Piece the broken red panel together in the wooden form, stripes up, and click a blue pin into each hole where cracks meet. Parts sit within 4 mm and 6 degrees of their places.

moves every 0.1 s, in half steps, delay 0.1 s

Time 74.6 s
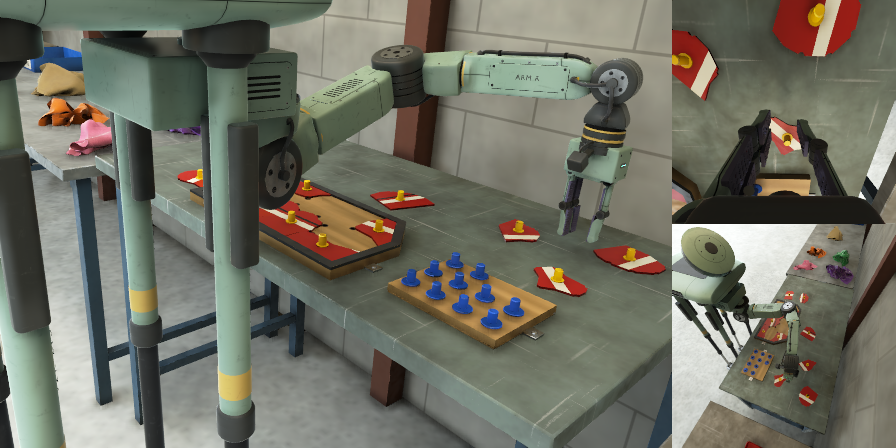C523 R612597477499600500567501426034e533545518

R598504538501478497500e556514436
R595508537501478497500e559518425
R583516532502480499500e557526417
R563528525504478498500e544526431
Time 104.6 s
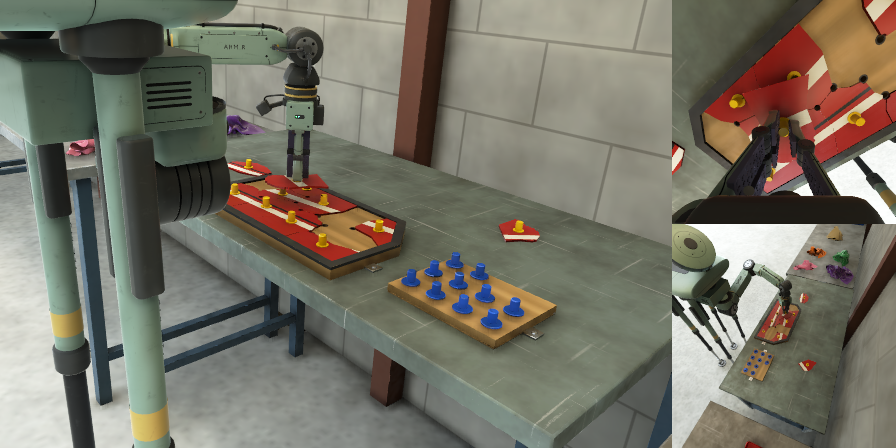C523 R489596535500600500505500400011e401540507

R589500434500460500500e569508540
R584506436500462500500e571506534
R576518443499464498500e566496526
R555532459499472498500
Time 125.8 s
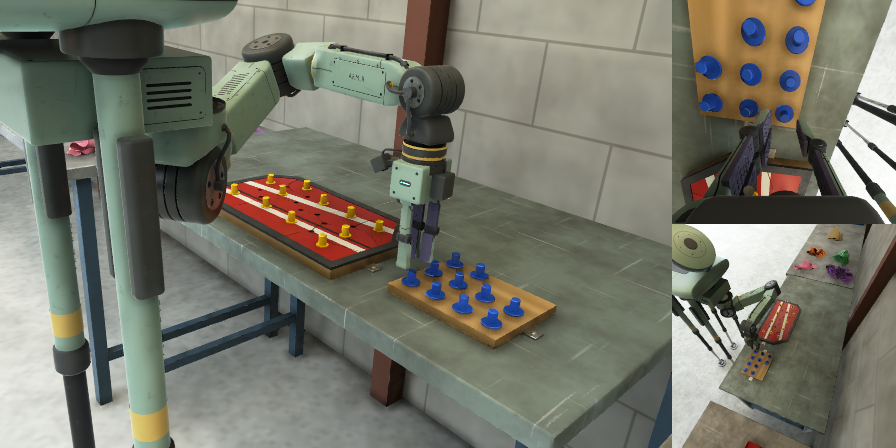C523 R534601450500600500435500424032e475543518

hold
hold
R500520500500500500495
R500536500500500500491
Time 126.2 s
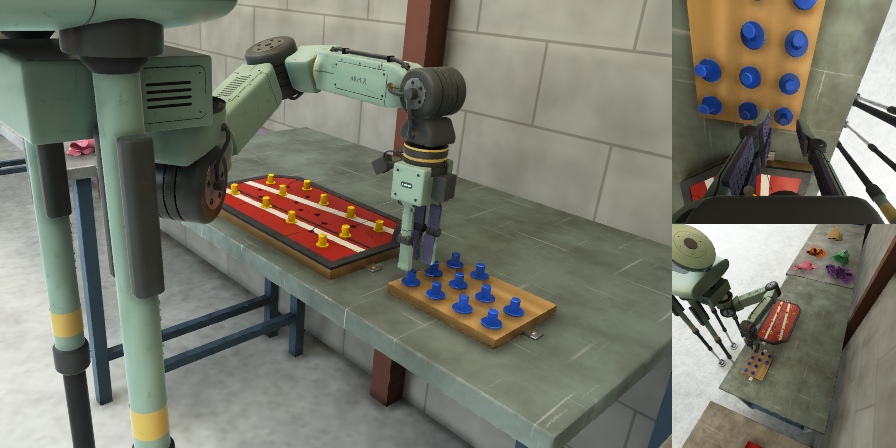C523 R534601450500600500435500424032e475544518

R502534499
R502522499500500500475
R500510500
R498502501
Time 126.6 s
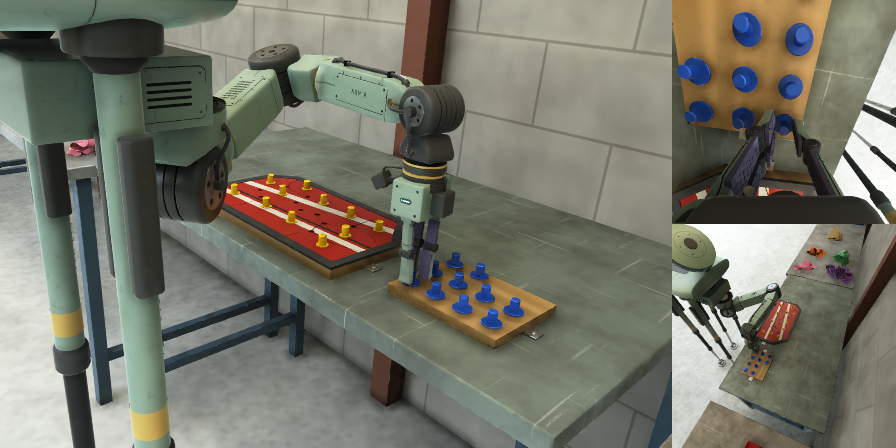C523 R534607450500600500435500424020e476547519

hold
R500498500
hold
hold
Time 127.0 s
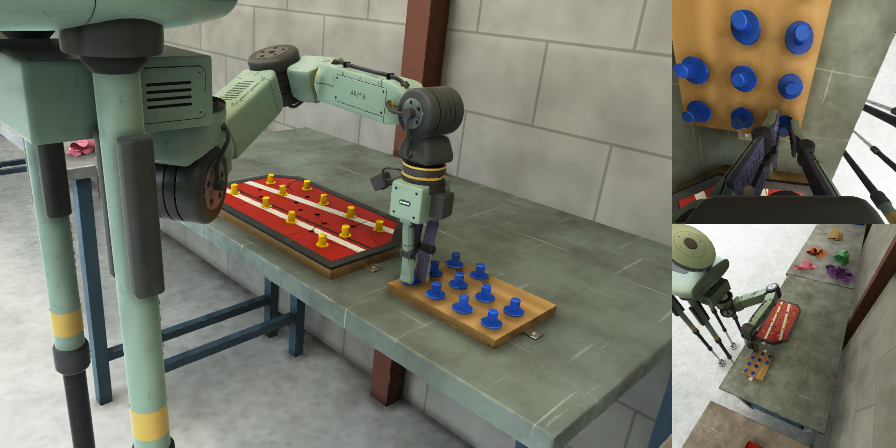C523 R534607450500600500435500424012e476547519

R500474500
R497446504
R484438525e463476504
R469446548e435486515
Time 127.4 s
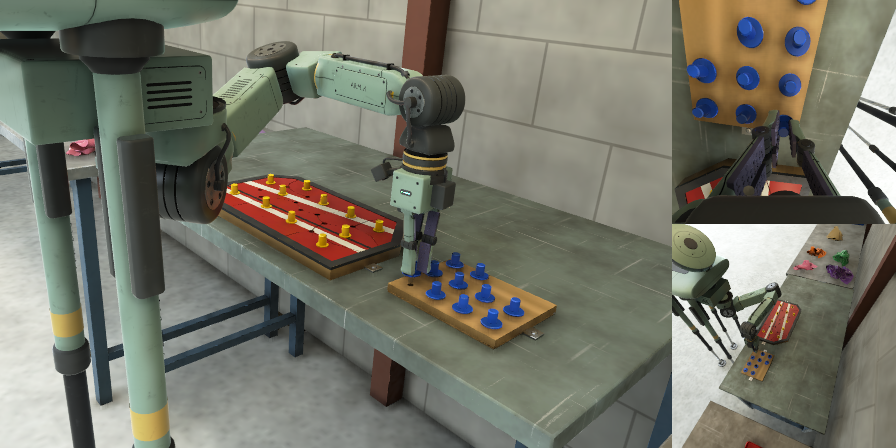C523 R534602450500600500435500424011e476545519

R455468568e414506522
R445486582e398524526
R441498589e389530522
R442500586e392526511
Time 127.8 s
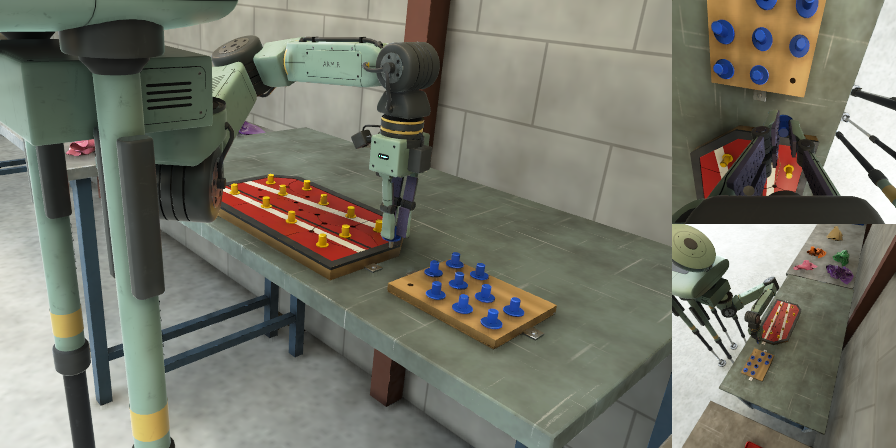C523 R525594463501600500435500424011e457546523

R441502589e383502495
R441500589e389502488
R440500587e391498479
R443502588e396494472
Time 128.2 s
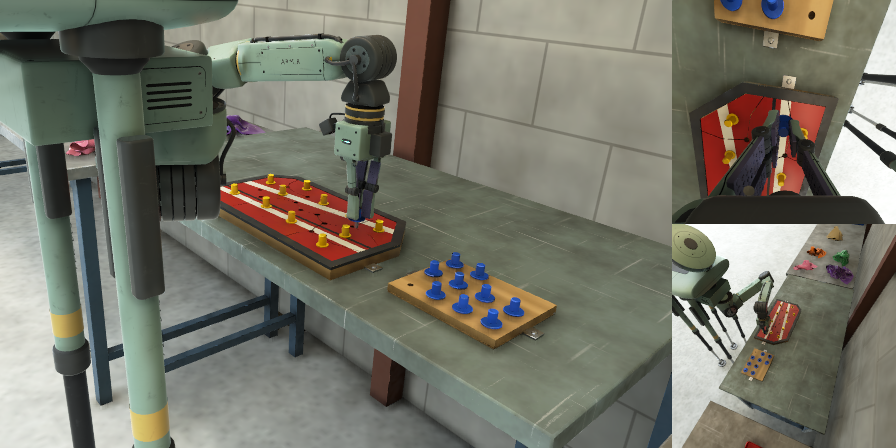C523 R512594482500600500435500424011e433549523

R441500589e407504471
R443500588e414502467
R443500588e423492462
R442500586501500502500e434500465
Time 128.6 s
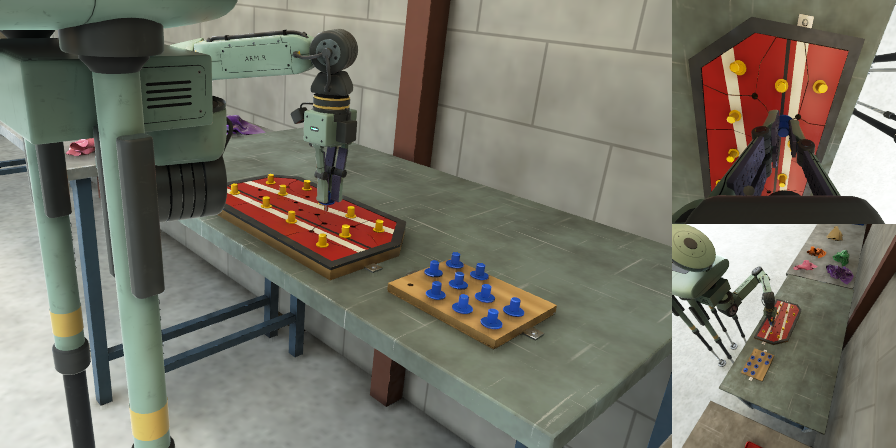C523 R499594501501600500435500424011e411550516

R441500589e440496464
R443500588e448484462
R442498586e459494470
R440500587e465510478
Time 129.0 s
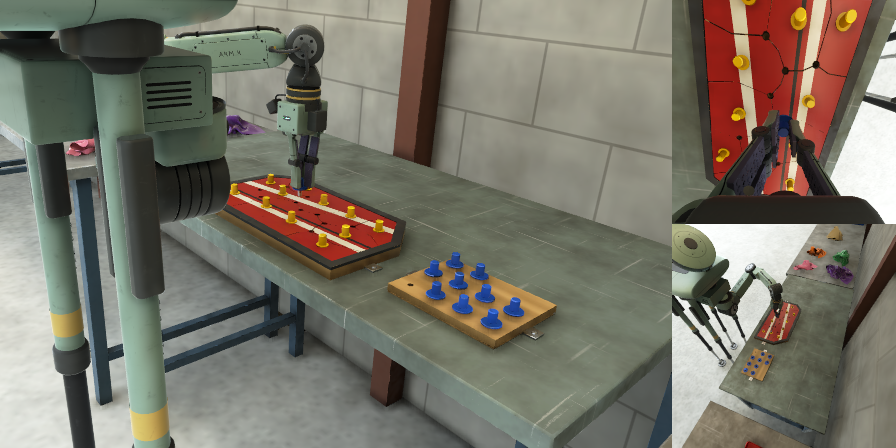C523 R487594520500600499435500424011e398548508

R441502589e474518485
R446502586e480498484
R448508580e485480481
R451516574e489490488
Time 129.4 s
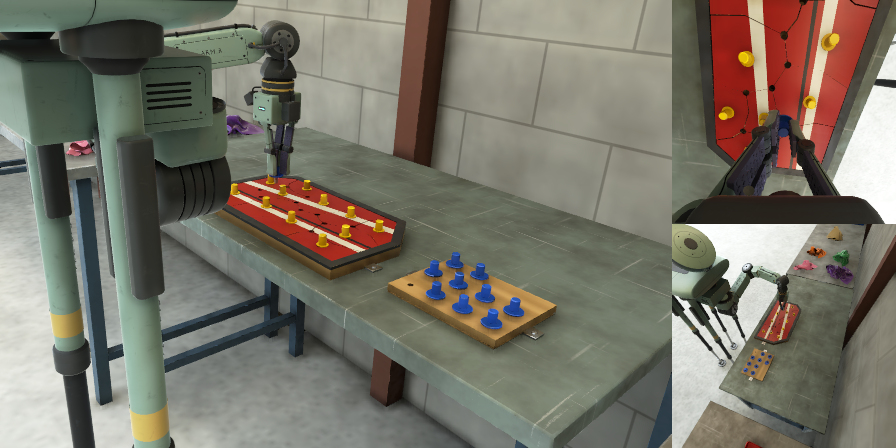C523 R474594539500600499435500424011e392550504

R467532552e492514498
R483540527e494520501
R494528510
R499510503
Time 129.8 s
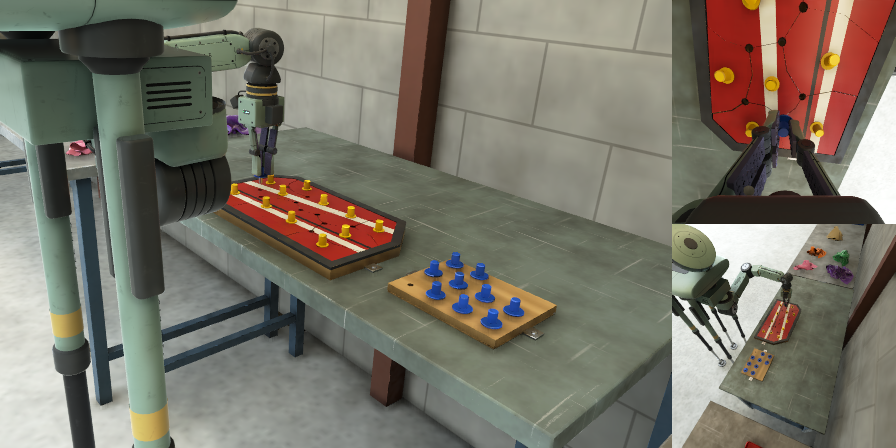C523 R466600550500600500435500424011e390551503

hold
R502500499
hold
hold
hold
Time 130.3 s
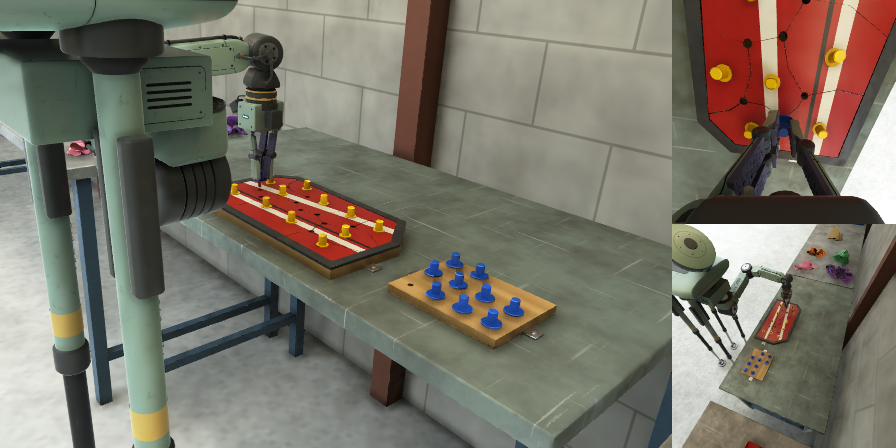C523 R466601551500600500435500424011e390552503

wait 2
R502508499
R501516497
R499522498
R500520500
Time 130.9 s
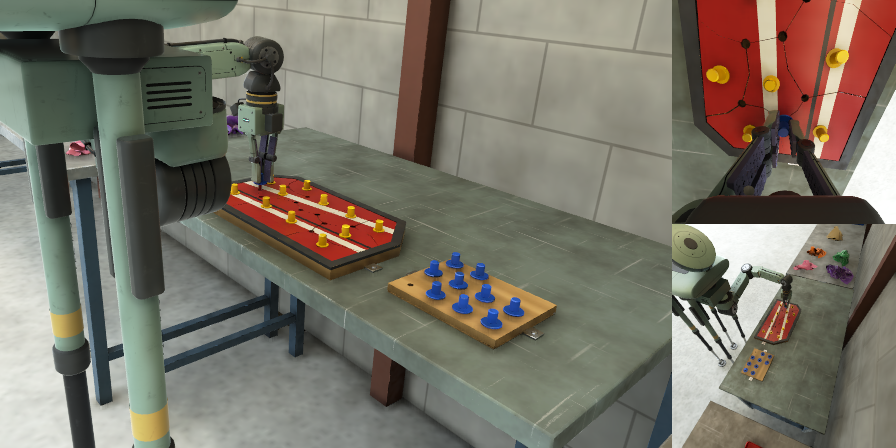C523 R466604550500600500435500424011e390552503

R500522500
R500528500
R500528500
R500532500
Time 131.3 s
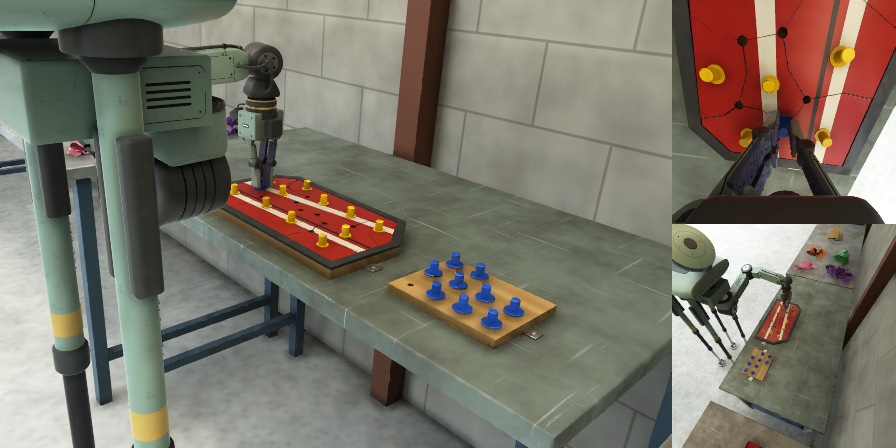C523 R466606550500600501435501424011e390554503

R500532500
R500526500
R502508499
R502496499e502490499
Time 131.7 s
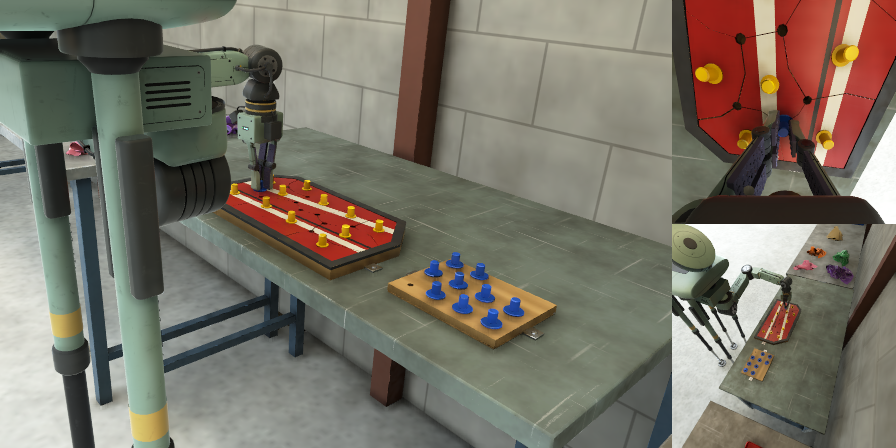C523 R466607550500600501435501424011e389555503

R502494499
hold
hold
R500500500
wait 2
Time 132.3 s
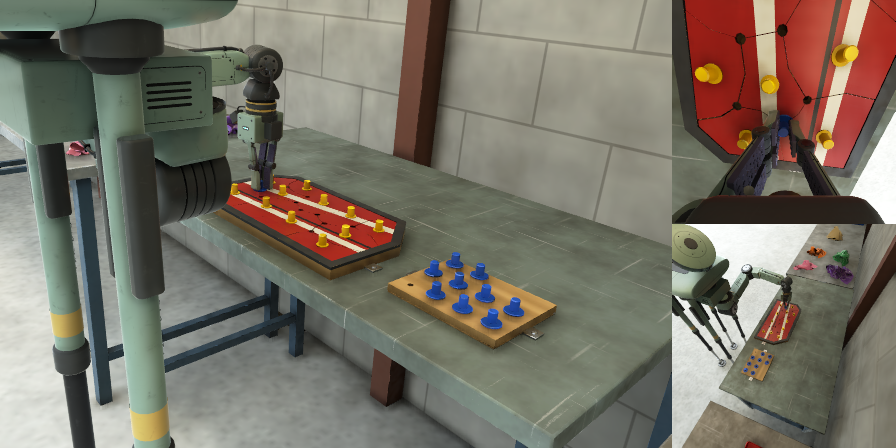C523 R466607550500600500435500424011e389554503

hold
R500500500500500500512
hold
hold
hold
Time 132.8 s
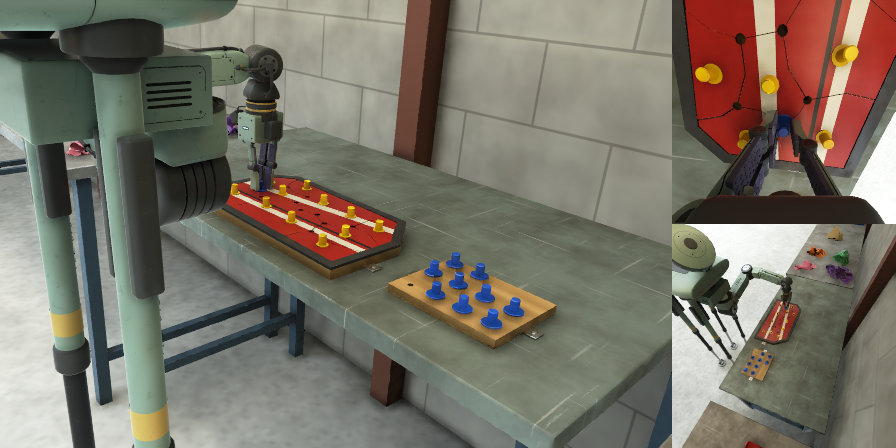C523 R466607550500600500435500424020e389554503

hold
hold
R501488497
R504464495
R516450484500500500509
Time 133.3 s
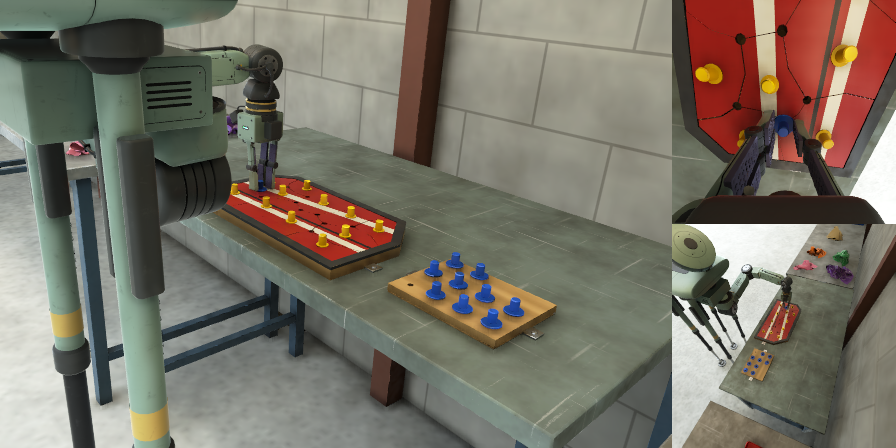C523 R466606550500600500435500424023e389554503

R539462458e514474504
R556478436e517476507
R566490421e525480513
R569498417e530484518
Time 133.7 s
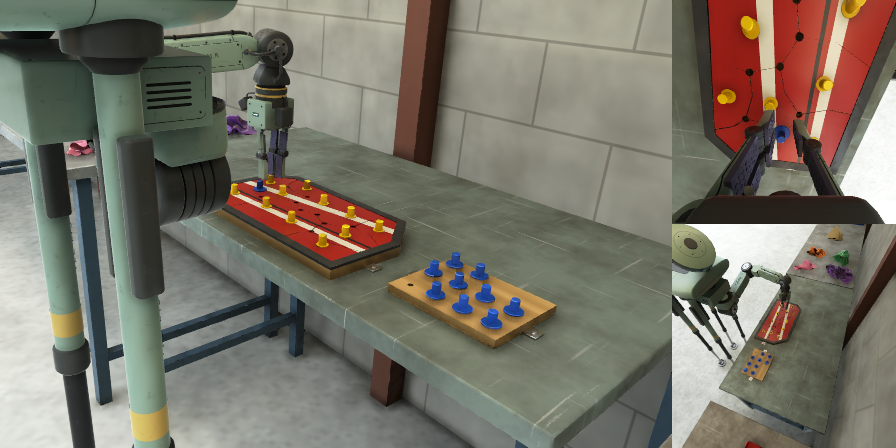C523 R473598542500600500435500424023e392549504

R571500416e536482521
R569502417e542482523
R570502419e547480524
R572500415e557478526
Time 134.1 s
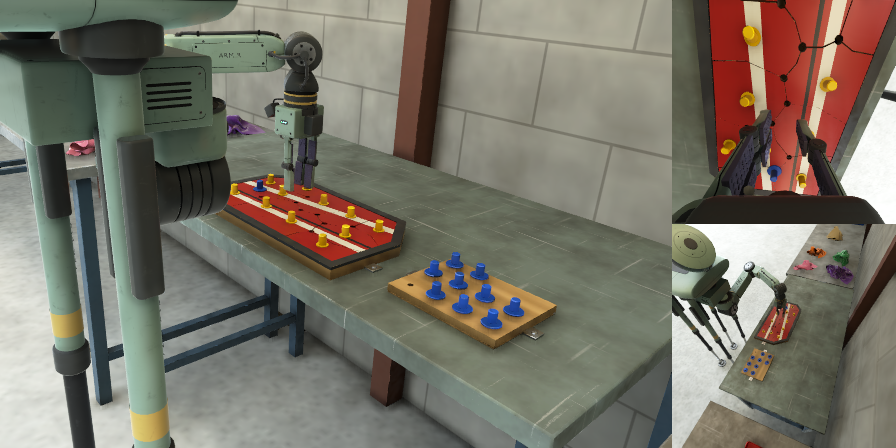C523 R488598525499600501435500424032e400545508

R570500419e562478526
R570500419e569480526
R571500416e581504536
R571500416e588512536
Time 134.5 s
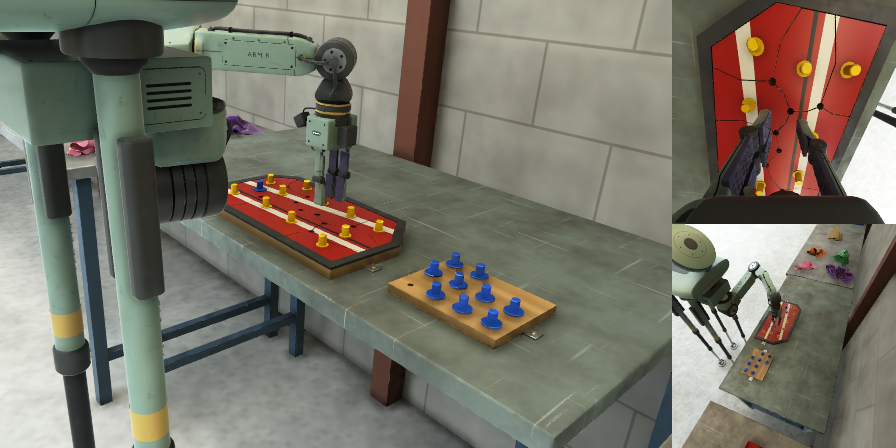C523 R504598507499600501435500424032e414540514

R571500416
R569500417e600508525
R571500416e609512521
R570500419e609498507
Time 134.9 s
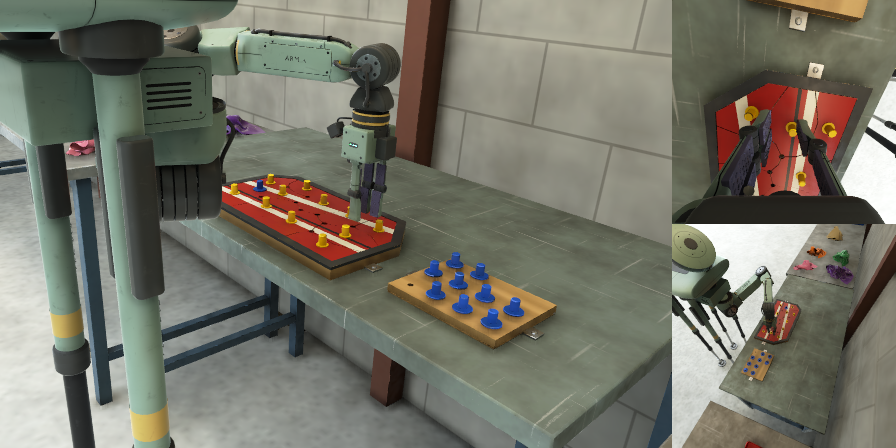C523 R519598488499600501435500424032e435541521

R570500419e606484495
R568500420e609508496
R566502421e610522493
R559508432e593510484
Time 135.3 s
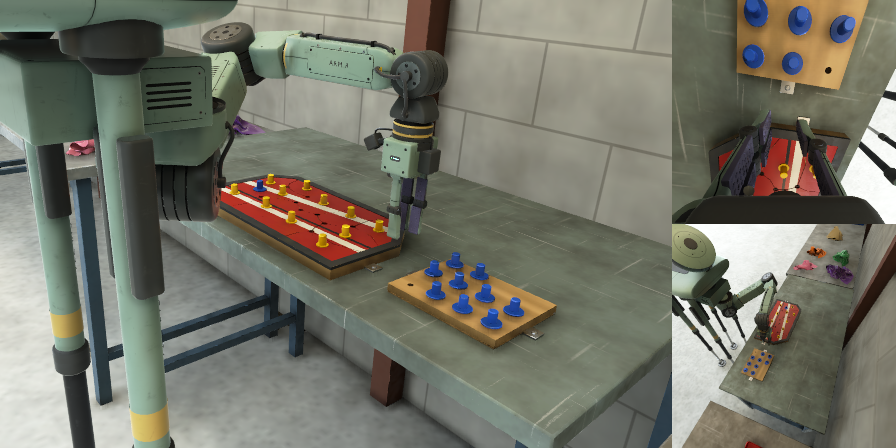C523 R534598471499600500435500424032e459540521

R546514446e570502482
R530516463e545500487
R516512482
hold
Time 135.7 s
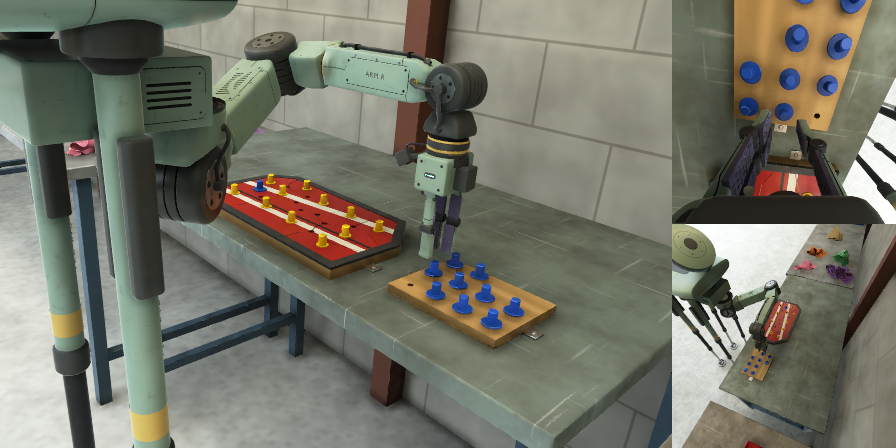C523 R544601459499600500435500424032e476542517

hold
hold
hold
hold
hold
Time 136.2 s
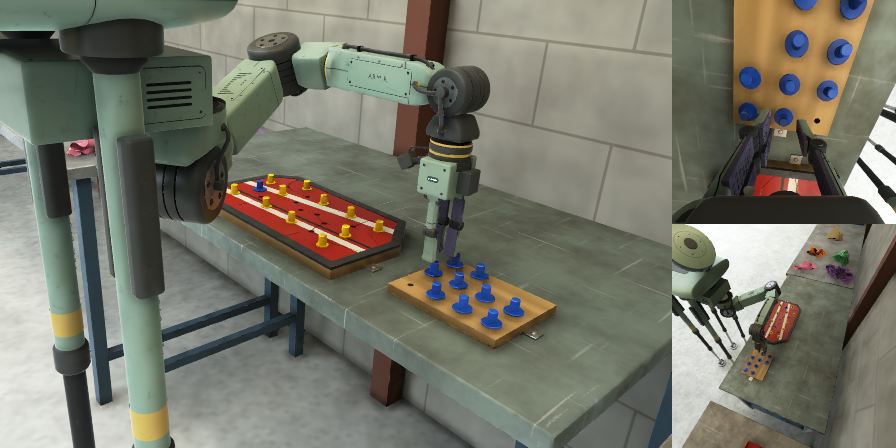C523 R545601458500600500435500424032e476542517

hold
R500518500500500500495
R499534498500500500491
R500534500
R500522500500500500471
